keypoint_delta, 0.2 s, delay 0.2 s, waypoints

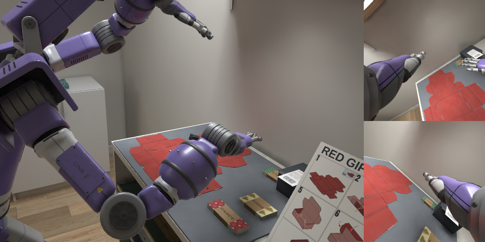R 176 475 868, 15 93 34, 57 -36 74, 28, tips 55 104 74, 27 141 100, 4 153 101, -18 145 97. L 8 155 1044, 0 100 0, -88 0 -48, 30, tips 55 -104 74, 26 -144 96, 5 -153 102, -18 -145 98. Base. Camera 1411, 1 37 93, 100 -2 0

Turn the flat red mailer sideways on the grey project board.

R464569621490503489480503506t500500500i500502497m500500500r500499501 L500499500495501498503501503t501501500i500500500m500501501r500500500 B501501500
